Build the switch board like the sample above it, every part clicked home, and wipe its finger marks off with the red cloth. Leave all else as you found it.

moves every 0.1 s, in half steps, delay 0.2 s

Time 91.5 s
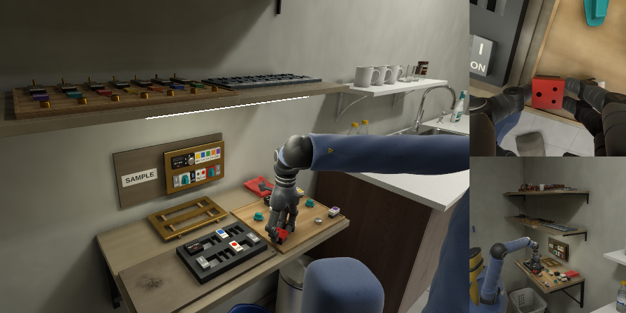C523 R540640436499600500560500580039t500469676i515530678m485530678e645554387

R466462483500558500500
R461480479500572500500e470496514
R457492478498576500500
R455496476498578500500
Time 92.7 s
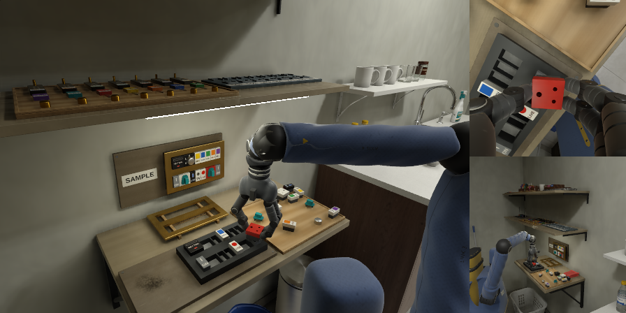C523 R517631424500600501585500448039t500469676i515530678m485530678e626551391

R479500489500536500500e488504513
R487498490500522500500e493498495
R493498495500510500500e499498494
hold
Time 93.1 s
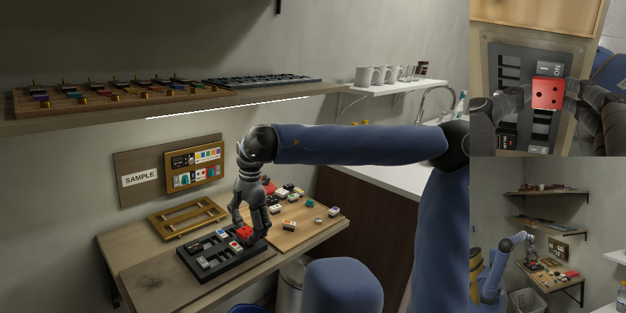C523 R511631421500600500563500422039t500469676i515530678m485530678e622552393

hold
R498498498500500500500
R499498496
R499506496
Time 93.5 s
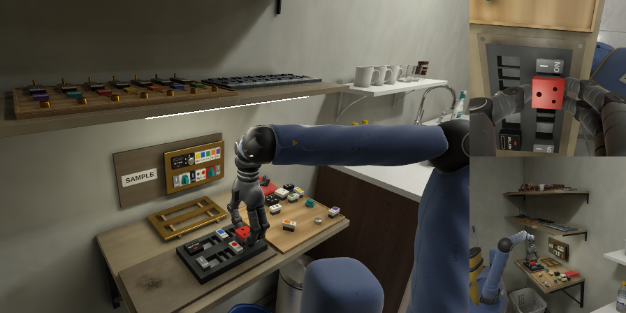C523 R511632421500600500561500421039t500469676i515530678m485530678e623551393

R500516498
R500520498
R498514498
R498506498
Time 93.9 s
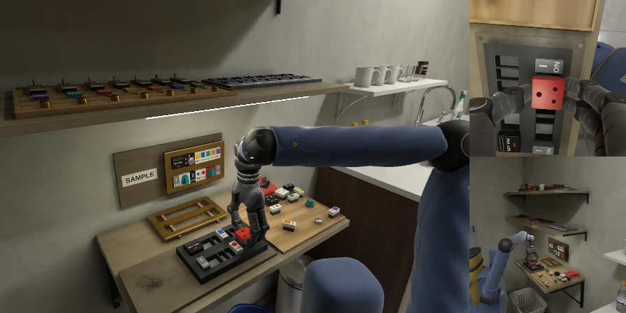C523 R511634421500600500561500421039t500469676i515530678m485530678e623553395

hold
hold
R498502498500498500500
R498508498
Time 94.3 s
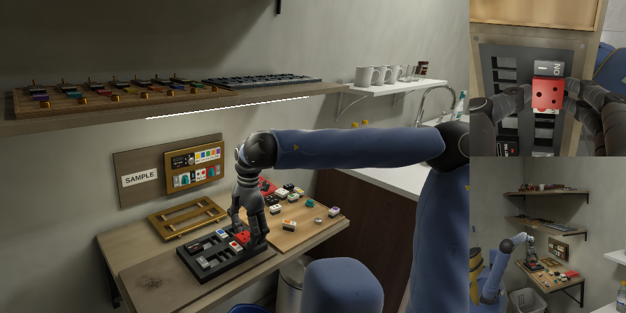C523 R511635421500600500561500421039t500469676i515530678m485530678e624553396

R498510498500498498500
R498508498
R499508496
R498506498
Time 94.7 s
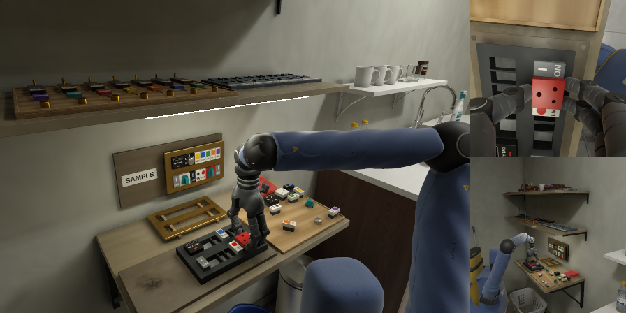C523 R511638421501600500562500421039t500469676i515530678m485530678e623554397

R498504498
hold
hold
hold
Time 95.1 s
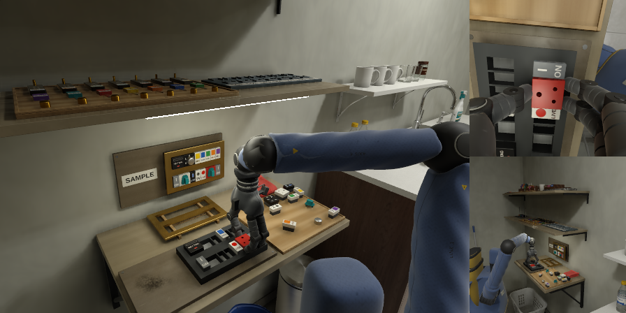C523 R511639421501600500562500422039t500469676i515530678m485530678e623554398

Rt500508498i500493499m500493499
Rt500501500i500499500m500499500
Rt500499500i500501500m500501500
R498494498t500498500i500503500m500503500
R498480498t500497500i500504500m500504500
R499466496498500500500
R501462494496500497500t500498500i500503500m500503500
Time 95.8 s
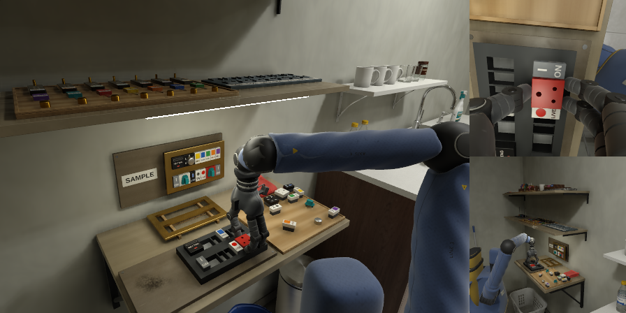C523 R511638421501600500562500421044t500466676i515533678m485532678e623553397

R505468491495500495500t500498500e485482464
R513482478493502495500m500502500e494480455
R521492464493502495500e509482451
R523500467495502495500t500499500
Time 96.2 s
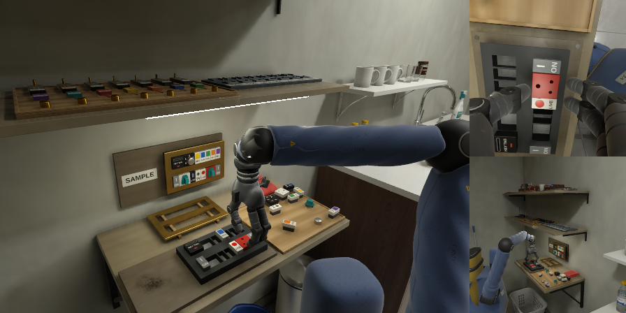C523 R512631420502600497562496422050t500463676i515536678m485535678e621550389

R518504474
R508508487
R501508494
R498508498
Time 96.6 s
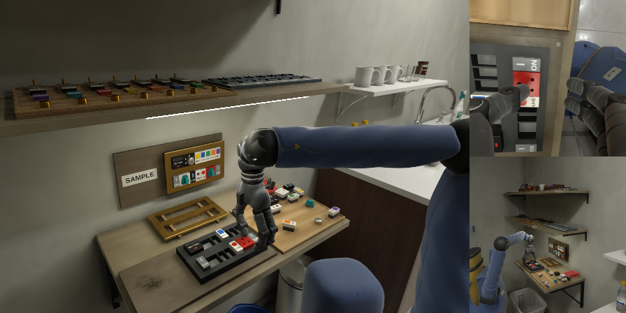C523 R517632414505600493561492421051t500462676i515536678m485536678e624549386

R498510498
R499512496
R499516496
R501518496
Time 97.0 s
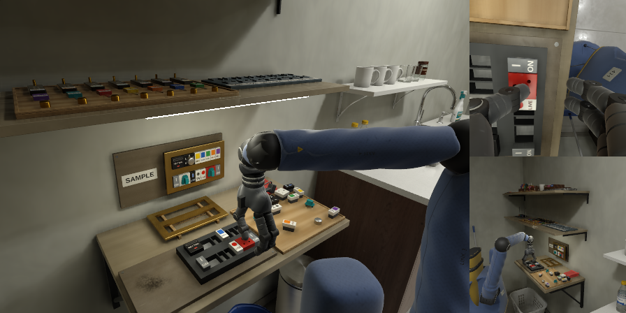C523 R517634414505600493561492421051t500462676i515536678m485536678e625550389

R501524496
R501530494t500500501
R501534494t500499502
R501534494t500499503
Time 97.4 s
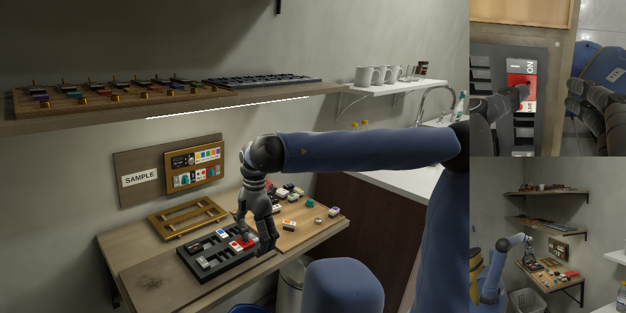C523 R517635413503600496560495421051t500463675i515536678m485536678e628551391

hold
Rt500499504
hold
R501530496t500493504i500505500m500505500
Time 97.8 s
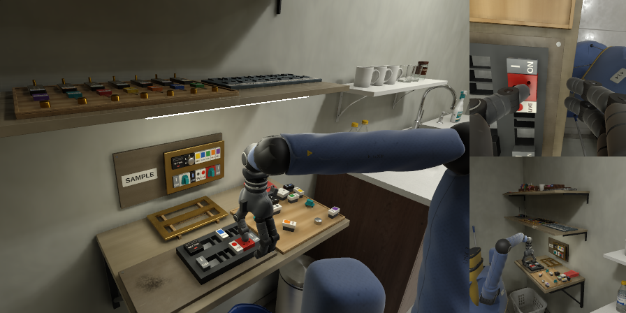C523 R517636413501600498560498420051t500463675i515536678m485536678e629552391

R499514496495498495500t500485503i500511500m500511500
R498498498500500498500t500483503
R498490500500500500500t500481502
R499486504498504500500t500487500
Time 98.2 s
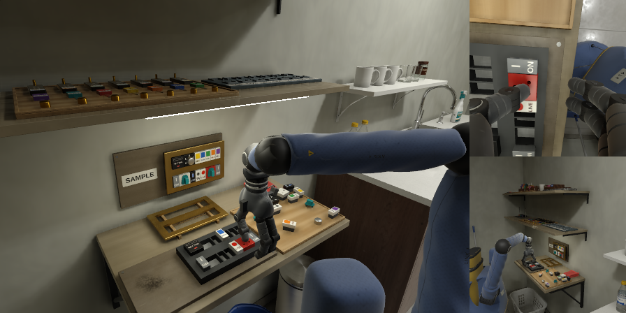C523 R517635413500600500561500420060t500460677i515543678m485543678e630552390

R506488513498514500500t500501499
R510494528498524498500t500506498
R518498549498540498500e503504510
R525500566500554500500e508508517
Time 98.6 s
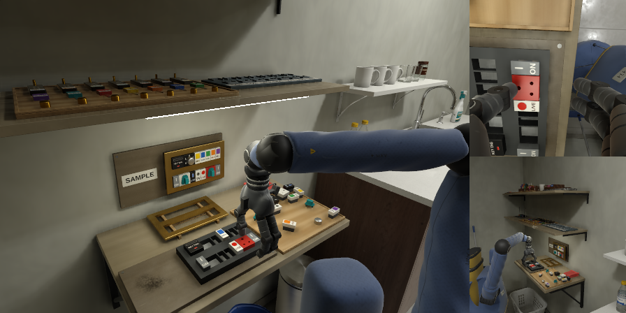C523 R518633416500600500555500416078t500446678i515547678m485547678e630552391

R532500577500564500500e509504505
R535500583500570500500e505500497
R533498585502572498500e502500502
R535500587502574498500e496498497
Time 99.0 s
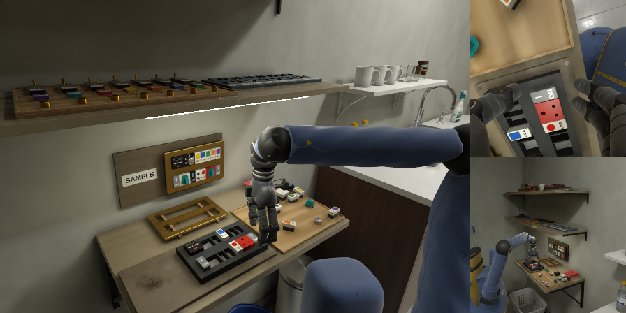C523 R524634431500600498517498401073t500451676i515547678m485547678e632553392

R534500589502572498500e494500503
R535498587502572498500e494506515
R533500585502570498500e487500508
R531500583502568498500e485500508
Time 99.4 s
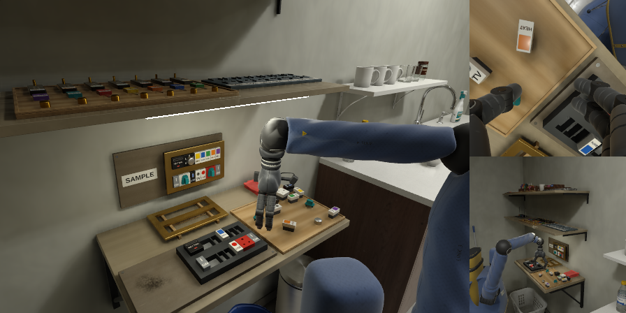C523 R531634450500600499463499407073t500451676i515547678m485547678e630553394

R529498572504562499500e487506518
R524498562504552499500e493512525
R520498549502542498500e488504513
R513498536502532498500e482494496
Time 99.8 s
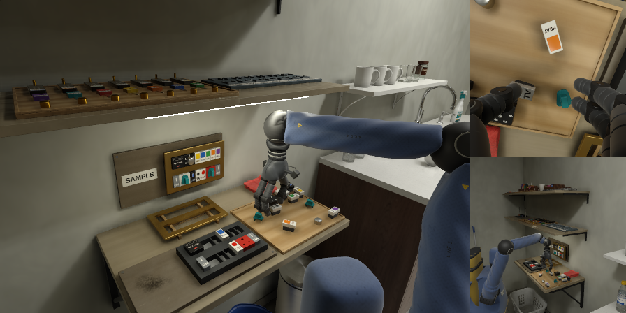C523 R538634467500600500424499435073t500451676i515547678m485547678e628554397

R509498523502522500500e488496496
R504500515502514500500
R503500506
hold
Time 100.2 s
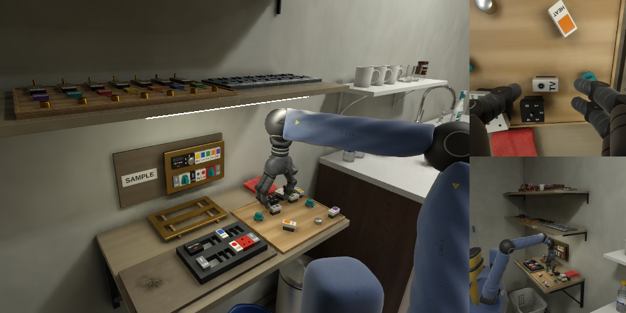C523 R541634475500600500412500453073t500451676i515547678m485547678e625554397

R498498498
hold
R498500498t500504500i500496500m500496500
R498512498t500512500i500488500m500488500
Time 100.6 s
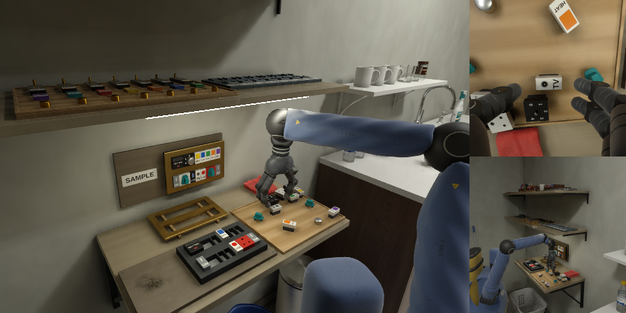C523 R541634476500600501411500454073t500451676i515547678m485547678e625554397

R498526498498502498500t500512500i500488500m500488500
R498532498t500512500i500488500m500488500
R498528498500500500500t500503500i500497500m500497500
R499520496t500515496i500488497m500489497
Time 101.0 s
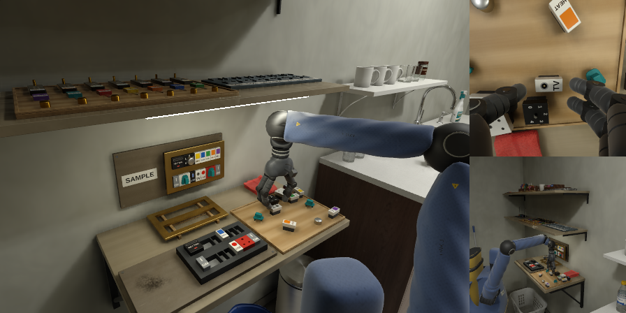C523 R542638476501600500411500455052t500462677i515537678m485537678e627555400

R499510496t500505500i500496500m500495500
R498504498t500513497i500490498m500490498
Rt500521493i500481495m500485496
Rt500524490i500478493m500483494
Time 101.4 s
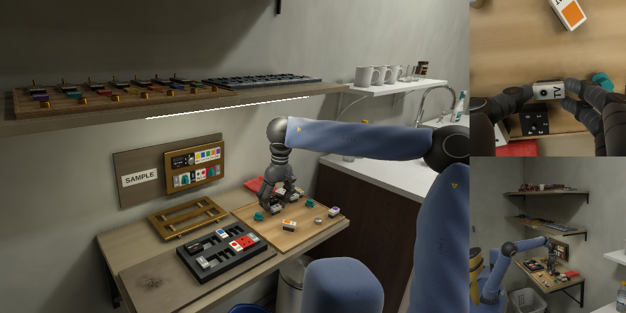C523 R542642476500600500411500455038t500469676i515531678m485528677e629557402

Rt500517494i500482495m500492497
Rt500514496i500482496m500500501
Rt500510498i500485497m500506503
Rt500507499i500487497m500507503
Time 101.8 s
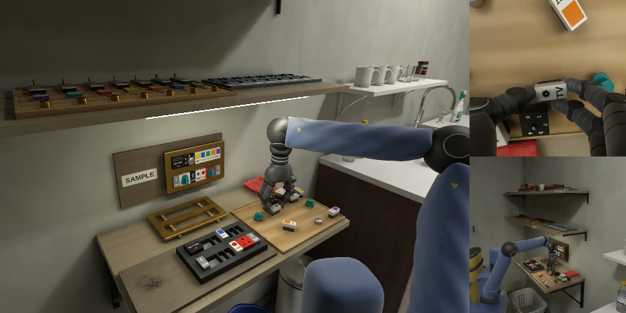C523 R542642476500600500411500455028t500473674i515532678m485516673e629557402

R496498497t500504500i500489498m500508503
R491490491500494500500t500502500i500490499m500506502
R485478478500484500500t500501500i500492499m500504501
R473460460500472500500t500501500i500493499
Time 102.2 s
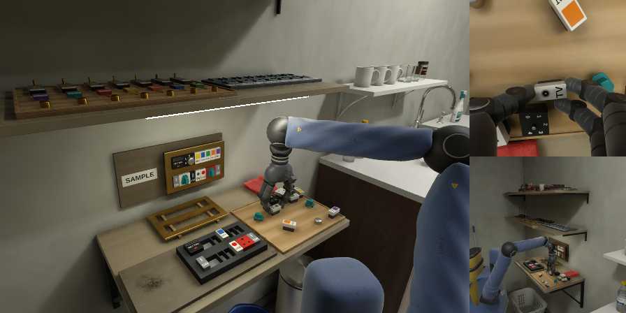C523 R541642475500600500411500454033t500472676i515532678m485523677e629557402

R461448444502460500500t500501500i500495499m500502501e471470448
R447452426502446498500m500502501e470468441
R440464409500436498500t500501499i500496499m500502500e473472444
R435480402498430500500m500502500e486484466
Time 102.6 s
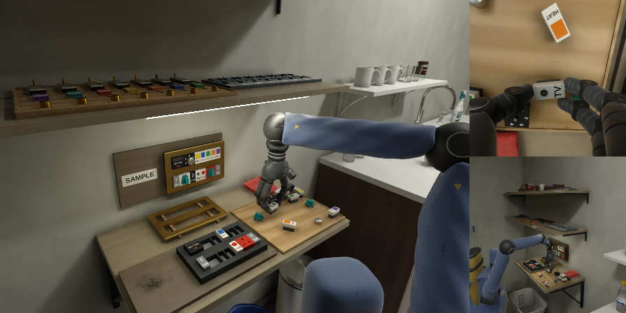C523 R535634466500600500425500434037t500469677i515531679m485526678e623551391

R433492402498426500500e497496492
R431496400498426502500e497498494
R433498400498428502500t500505499i500494498m500498499e494500499
R433496400500428500500t500507498i500492498m500496499e489502507
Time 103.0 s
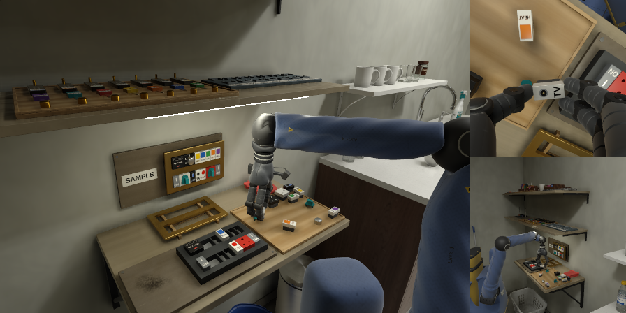C523 R521631446501600501468501405038t500469676i515531678m485528678e620548385

R436498407498430500500t500508498e485500508
R441498415498438502500e484504516
R449498427498446502500t500506499e485504518
R459500442498456502500t500504499i500493498m500501500
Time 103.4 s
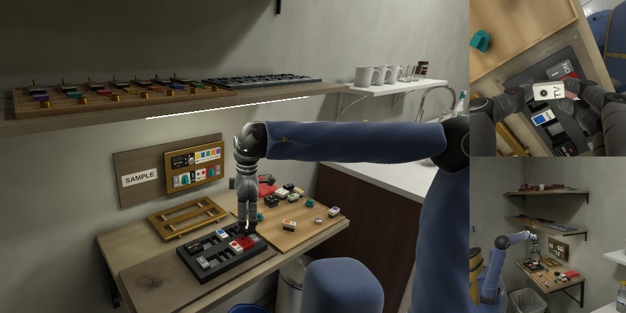C523 R508631426501600501520500402035t500470676i515531678m485525677e616548385

R468500453498466502500t500503500i500494499
R478500467498478500500t500502500i500495499m500502501
R485498478500486500500t500501500m500502501e494506515
Ri500496499m500502500e499508520
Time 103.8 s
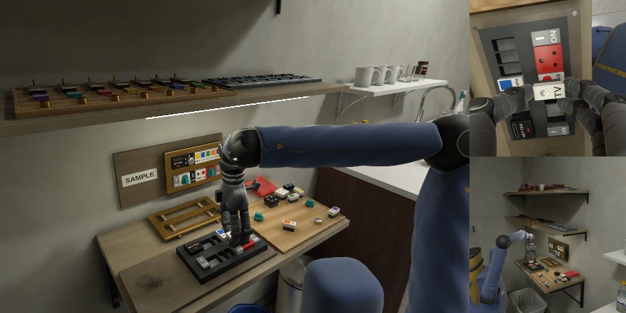C523 R500631414501600500548500412036t500469677i515531678m485525677e613547385

Rm500502500
hold
hold
R498502498498506502500t500503499i500495499m500499500
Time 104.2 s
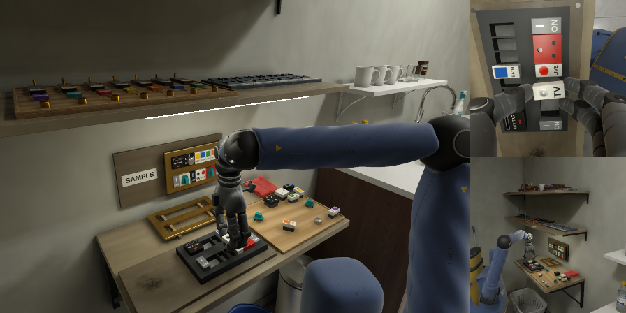C523 R499631413500600500552500414038t500469677i515531678m485527678e613548387

R500504498498512502500
R500510500500510502500t500504499
R498512498
R499514496t500503499
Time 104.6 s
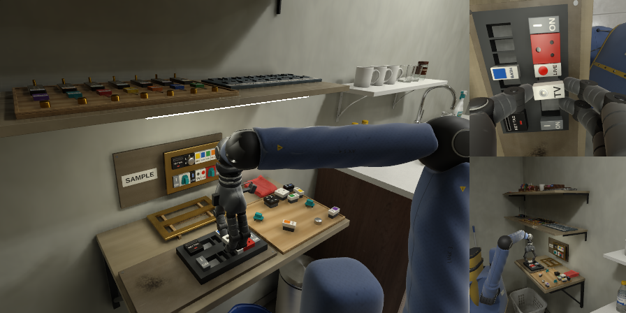C523 R499632413499600499547500412037t500469677i515531678m485527677e614549390

R498512498
R498506498
hold
Ri500494499
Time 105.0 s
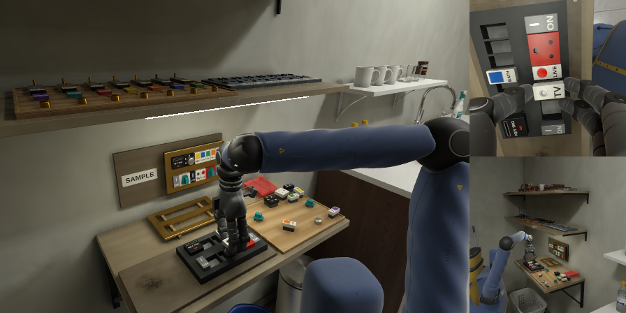C523 R499635413499600500546500411037t500469676i515531678m485527677e615550393

Rt500504499
Rm500499500
R500498498500502500500
hold
R500502500i500495499
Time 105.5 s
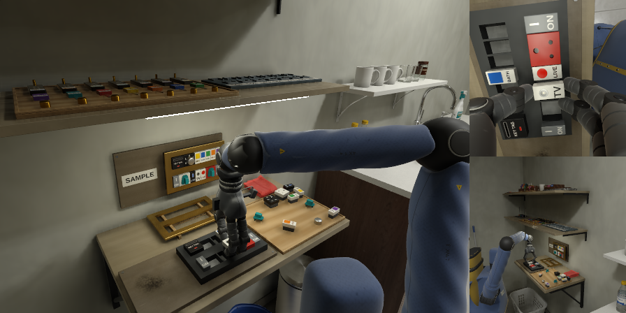C523 R499635412499600499546500411037t500469676i515531678m485526677e615551393

R498504500t500503500m500501500
R498504498t500502500i500496499
R499504496m500502500
R498504498
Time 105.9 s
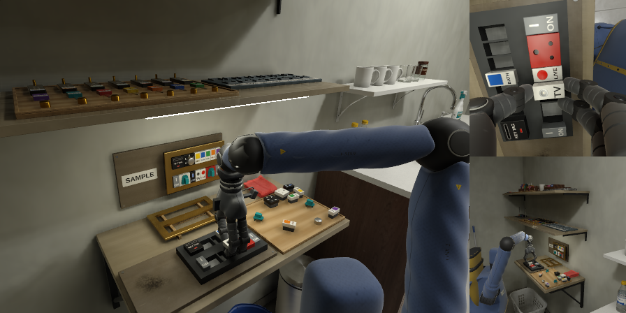C523 R499636413499600499546500411037t500469677i515531679m485526677e615551394

R498502498t500502499
Ri500497499
R498500498
Rt500504499i500495499m500499500
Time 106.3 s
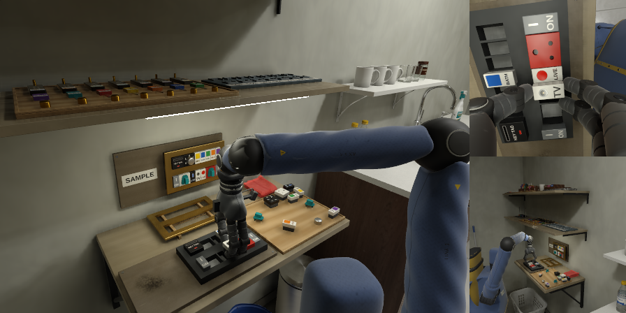C523 R499636413499600499546500411038t500468677i515531678m485528677e615551394

Rt500507498i500492498m500497499
Rt500511497i500489497m500493498
Rt500522492i500480494m500485495
R497500495498500498500t500533486i500470489m500478492
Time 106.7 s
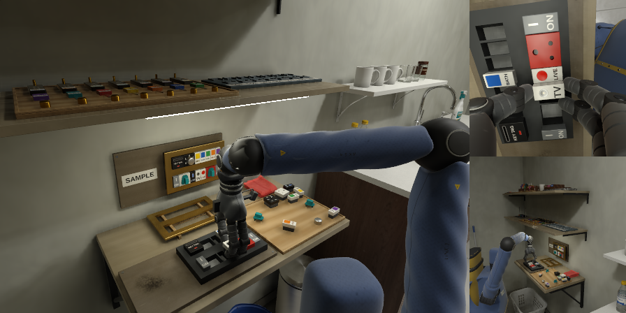C523 R499637413499600499546500411035t500470676i515531678m485525677e615551395

R497504495493500495500t500534485i500467488m500480493
R496510497489500494500t500534484i500465486m500488496
R499516496491500495500t500533485m500496499
R501518494t500531487i500466487m500498500
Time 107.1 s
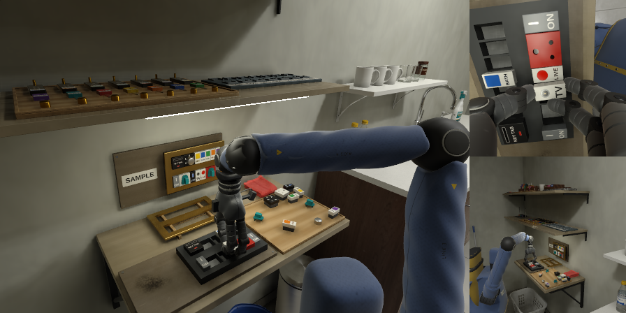C523 R499637413501600495545495411025t500473675i515531678m485510672e613551396

R501514494t500530488i500467488m500499501
Rt500529488i500471491m500494498
hold
Rt500528489i500472491m500495498
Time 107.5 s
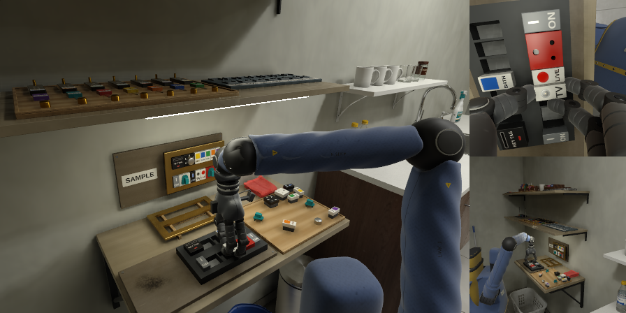C523 R499639413502600494545494411025t500473675i515531678m485510673e612552397

Rt500521493i500478494m500497499
R499504492498500498500t500507498i500492499m500499500
R499500492t500499500i500501500m500501500
R499498494t500498500i500502500m500502500
R501500496500500498500t500498500i500504500m500504501
R501500496t500498500i500504500m500506501
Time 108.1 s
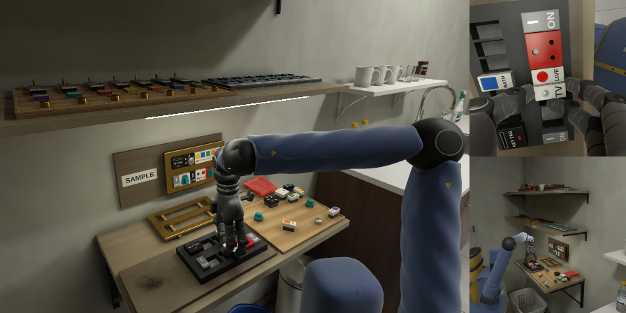C523 R499639413503600494545493411028t500470675i515532679m485510673e611552396

R499496496t500492501i500505500m500522504
R498482498t500490501i500502499m500528504
R498466498m500520504
R501462492498498500500t500499501m500508502e495484461
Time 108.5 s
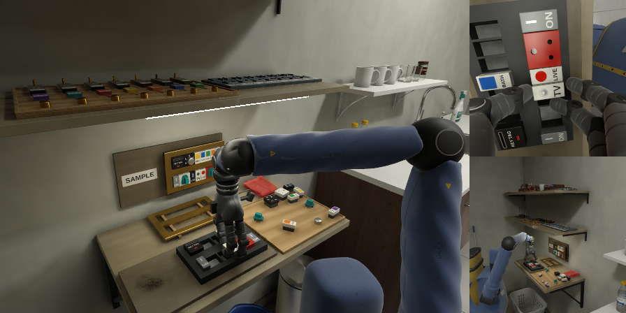C523 R499638413504600494545493411042t500465676i515537679m485522675e610551394

R506468489e499486464
R515480476498494498500t500503500e513490476
R523492465498490498500e524496487
R523500465498490500500e527500496
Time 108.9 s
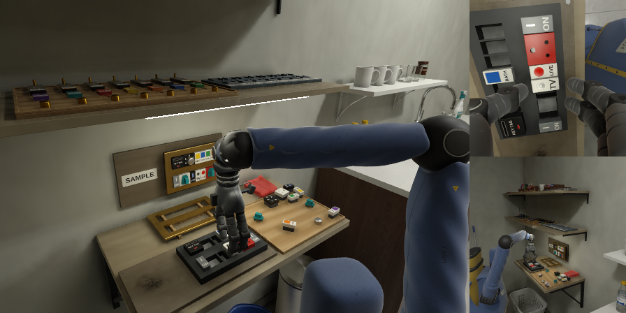C523 R500631411504600493546492412052t500461677i515537678m485536678e611548387

R516506472500494500500e522504503
R508506485
R501508494
R498508498i500499500
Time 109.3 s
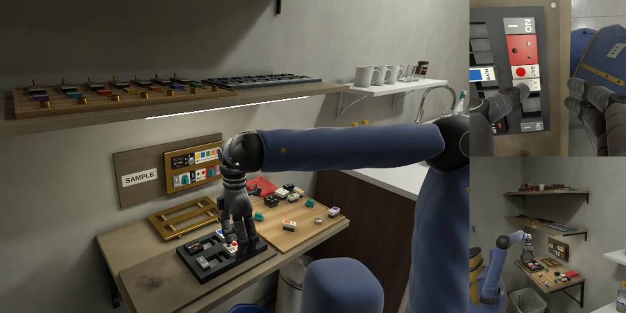C523 R504632405505600493551491415051t500463676i515537678m485536678e616548387

R498510498
R499514496
R501518496
R501524496
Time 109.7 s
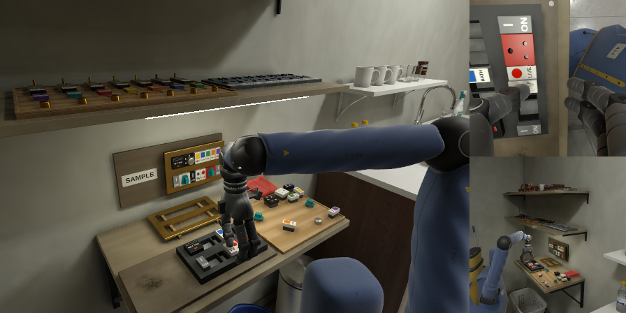C523 R504633405504600493551492415051t500463676i515536678m485536678e616549389

R501530494t500500501
R501530494
R501534494t500500502
R501534494
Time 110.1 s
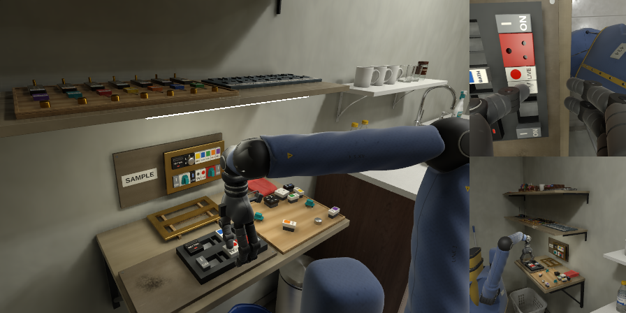C523 R505635404503600495551494414051t500462675i515536678m485536678e618550391

R501534496t500500503
R501534496489498492500
hold
Rt500500504
